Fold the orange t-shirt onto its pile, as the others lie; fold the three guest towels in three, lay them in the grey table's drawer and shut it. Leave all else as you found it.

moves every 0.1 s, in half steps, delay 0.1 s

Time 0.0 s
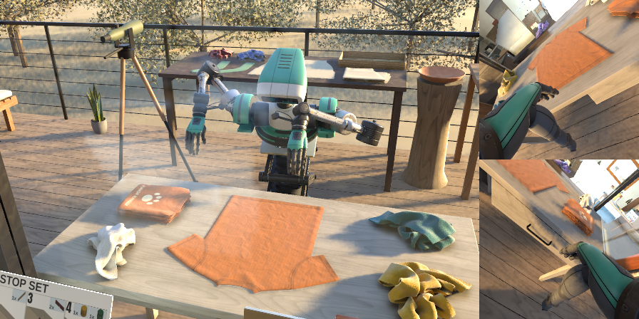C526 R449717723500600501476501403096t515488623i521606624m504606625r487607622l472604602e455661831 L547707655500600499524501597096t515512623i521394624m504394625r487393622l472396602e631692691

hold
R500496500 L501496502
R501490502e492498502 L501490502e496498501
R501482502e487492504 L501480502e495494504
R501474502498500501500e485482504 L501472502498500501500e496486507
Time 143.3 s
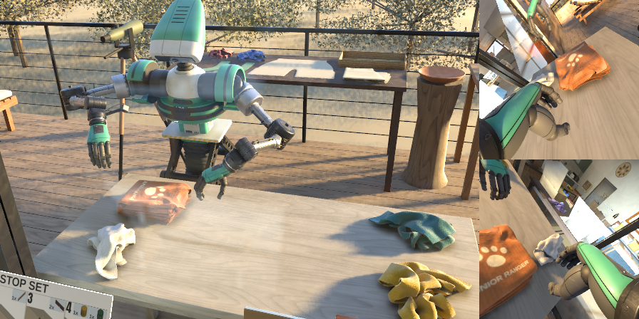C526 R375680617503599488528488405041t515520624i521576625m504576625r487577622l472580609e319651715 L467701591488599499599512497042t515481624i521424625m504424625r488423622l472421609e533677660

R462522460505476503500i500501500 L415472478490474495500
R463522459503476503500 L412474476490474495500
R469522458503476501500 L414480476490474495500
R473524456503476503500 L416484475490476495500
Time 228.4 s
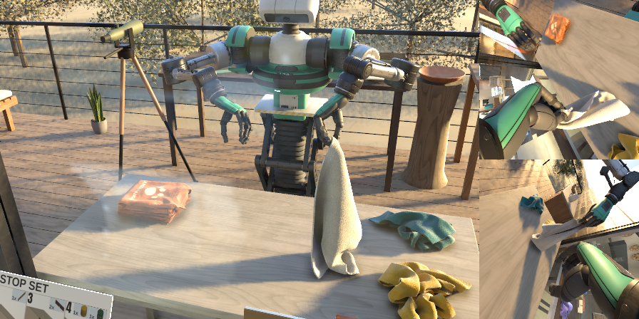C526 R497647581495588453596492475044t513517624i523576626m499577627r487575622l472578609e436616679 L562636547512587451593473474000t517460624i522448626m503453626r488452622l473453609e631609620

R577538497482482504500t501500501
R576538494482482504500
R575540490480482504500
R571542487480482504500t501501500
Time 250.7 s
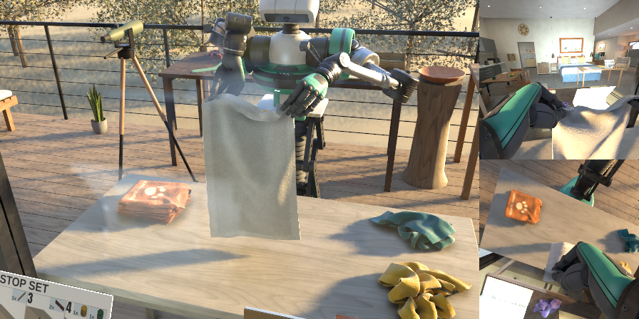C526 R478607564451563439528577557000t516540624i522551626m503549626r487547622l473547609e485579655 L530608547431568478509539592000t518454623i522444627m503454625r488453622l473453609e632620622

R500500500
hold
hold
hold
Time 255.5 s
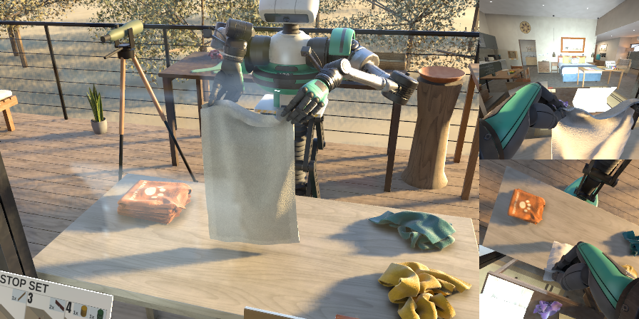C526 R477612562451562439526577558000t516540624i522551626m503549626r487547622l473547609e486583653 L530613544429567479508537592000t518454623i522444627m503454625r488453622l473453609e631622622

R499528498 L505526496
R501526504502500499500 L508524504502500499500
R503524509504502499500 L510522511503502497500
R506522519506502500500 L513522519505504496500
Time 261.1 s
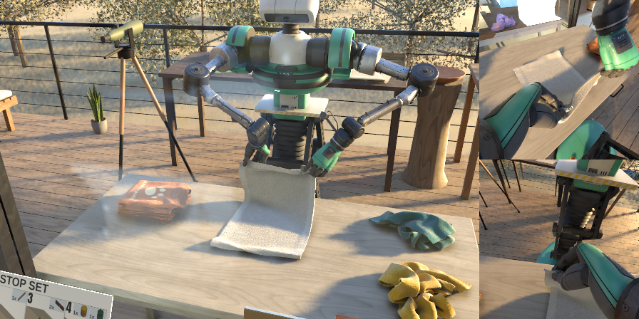C526 R501694635458590511552514584000t516540624i522550626m503548626r487547622l473547609e456620661 L557694618465580550561479577000t519454623i522444627m503455624r488453622l473453609e660624648

Re493514498 L500498500e504514501
Re491512499 Le505514503
R501498502e491518499 Le504516501
Re491520497 Le504520501
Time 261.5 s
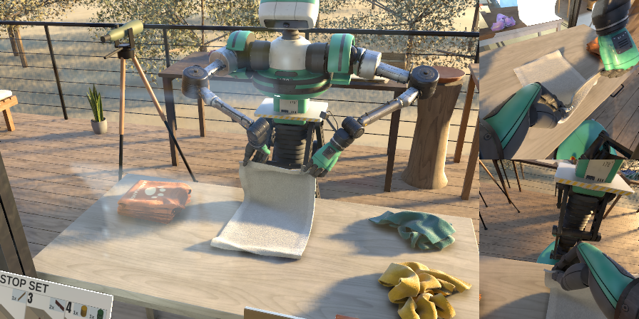C526 R501694635458590511552514584000t516540624i522550626m503548626r487547622l473547609e454623660 L557694617465580550561479577000t519454623i522444627m503455624r488453622l473453609e662627649

Re489522497 L500496500e507522502
Re488524496 Le507524502
Re488524496 Le507524502
Re488528496 Le505524503
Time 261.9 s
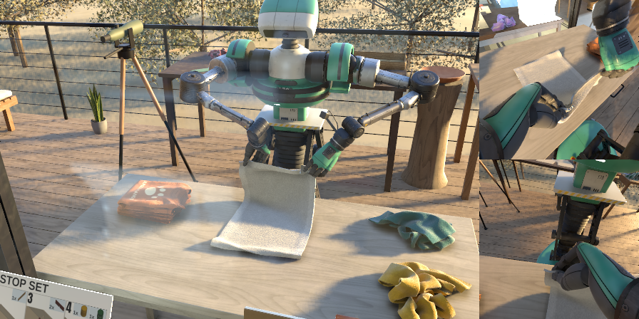C526 R501694635458590511552514584000t516540624i522550626m503548626r487547622l473547609e452628660 L557694618465580550561479577000t519454623i522444627m503455624r488453622l473453609e663632649

Re490528495 Le504524501
Re490526495 L500498500e504524501
Re490526495 Le504524501
Re492526494 Le503524501
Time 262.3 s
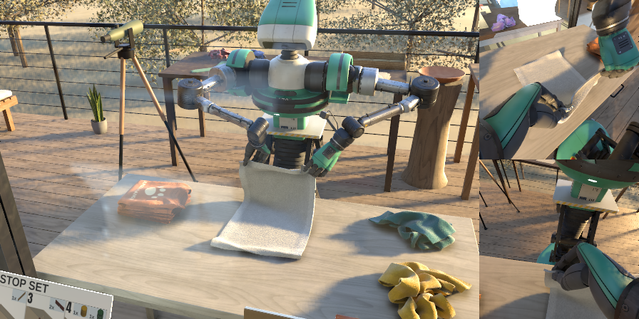C526 R501694635458590511551514585000t516540624i522550626m503548626r487547622l473547609e450633659 L557694617465580550561479577000t519454623i522444627m503455624r488453622l473453609e664636650

Re491526492 Le503524501
R501500502e491528492 Le503526501
Re491528492 L500500500e503526501
Re493524492 Le502524499
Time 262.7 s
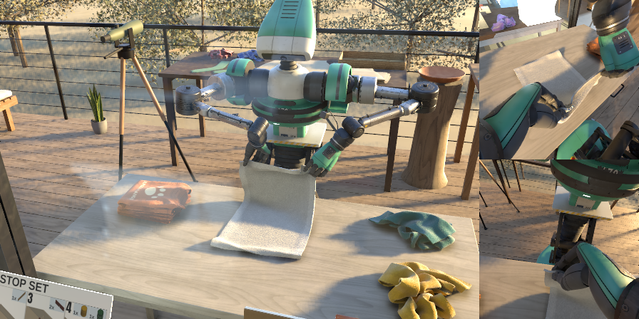C526 R501694635458590510551514584000t516540624i522550626m503548626r487547622l473547609e447640657 L557694617465580549561479577000t519454623i522444627m503455624r488453622l473453609e665642650

Re496520493 Le500518500
Re496518495 Le500516500
R500502500
Re499510496 L500502500e499508498
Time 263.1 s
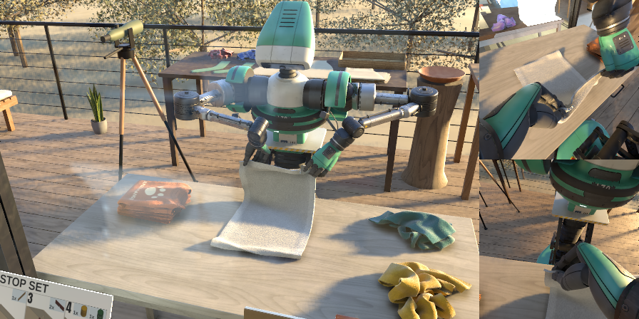C526 R501694635457590510551515584000t516540624i522550626m503548626r487547622l473547609e446643656 L557694617465580549561479577000t519454623i522444627m503455624r488453622l473453609e665645650

hold
hold
hold
L501502502
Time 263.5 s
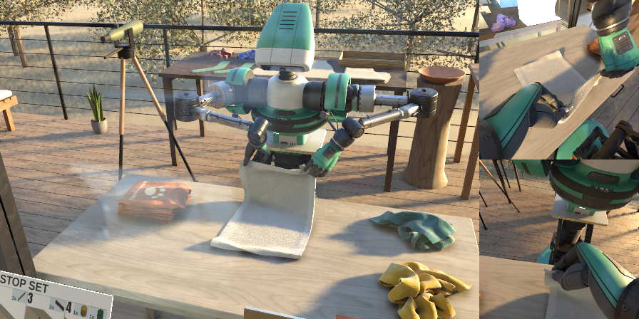C526 R501694635457590511551514584000t516540624i522550626m503548626r487547622l473547609e446644656 L557694617465580550561479577000t519454623i522444627m503455624r488453622l473453609e665646650

hold
hold
hold
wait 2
R499502496 L499502496
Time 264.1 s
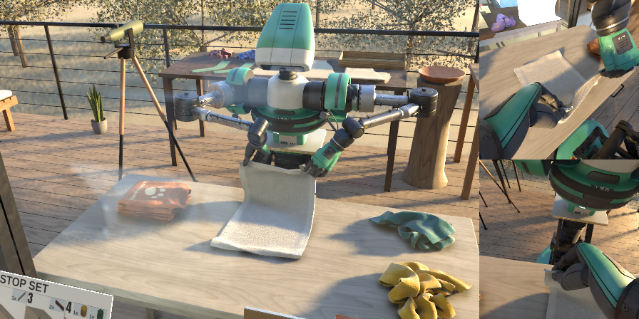C526 R501694635457590511552514584000t516540624i522550626m503548626r487547622l473547609e446644656 L557694617465580550561479577000t519454623i522444627m503455624r488453622l473453609e665646650

R497502492502502499500e502490499 L499504490501502497500
R496504487501502497500e504484499 L497506484
R496506480499504496500e504486499 L496506480499502496500
R496510476499504496500e505496496 L496510476499502496500
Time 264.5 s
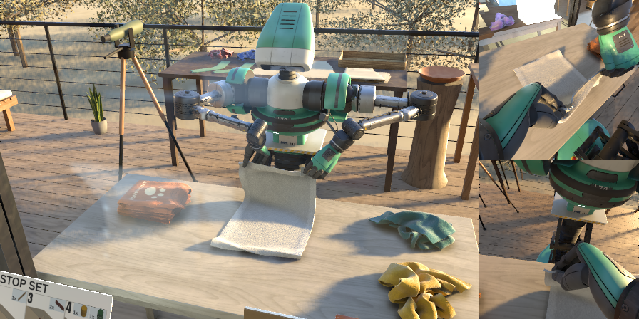C526 R500695633458590512553513584000t516540624i522550626m503548626r487547622l473547609e446642656 L557695615467580550561478576000t519454623i522444627m503455624r488453622l473453609e664648648

R493512473499504496500 L494512470499502496500
R491514467499504496500 L492516465501502496500
R492516463499506496500 L491518461501504496500
R491518461500506494500 L493520460498504494500
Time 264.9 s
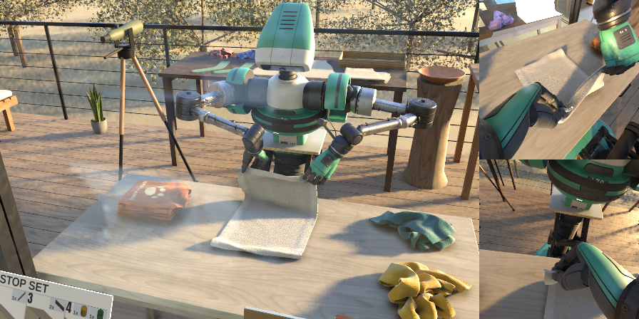C526 R499698627461591512556513582000t516540624i522550626m503548626r487547622l473547609e448643655 L555698608470581551562476575000t519454623i522444627m503455624r488453622l473453609e661653643

R491520461500506494500 L493520460498504494500
R492520463498506494500 L491522461498502494500
R491522461498506494500 L491524461500504494500
R490524459498506494500e514508491 L493524460500504494500
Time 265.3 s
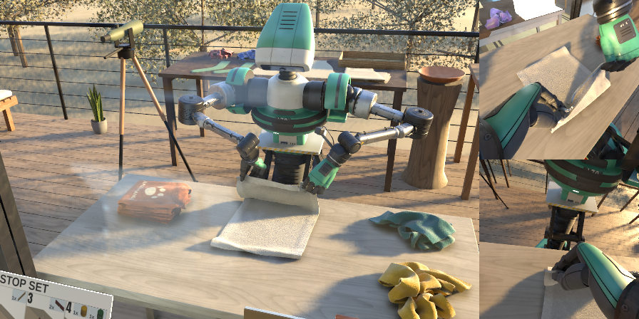C526 R498702618466593514560510579000t516540624i522550626m503548626r487547622l473547609e450646653 L554702600475582551563474573000t519454623i522444627m503455625r488453622l473453609e656660636

R490526459498506494500 L492524458498504494500e474516473
R489526461497506492500 L493526460498504494500
R490528463497506492500 L494528462497504492500
R490530465498506494500 L495532466497502492500
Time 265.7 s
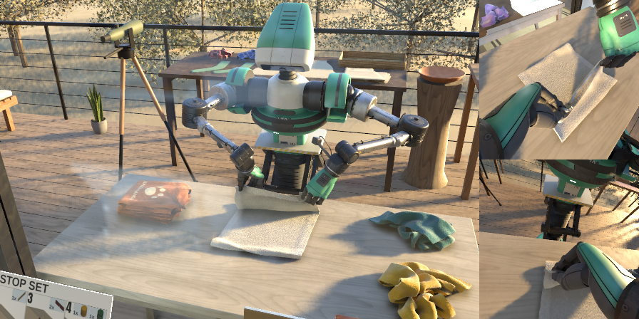C526 R496708610472595514564508576000t516540624i522550626m503548626r487547622l472548609e453648651 L552708591480583552564471571000t519454623i522444627m503455625r488453622l473453609e650665630

R491532467498506494500 L494532468498502494500
R492534469498508494500 L494534470500504494500
R491536473498508494500 L495536472500504494500
R490534478498506494500 L496536476498504494500
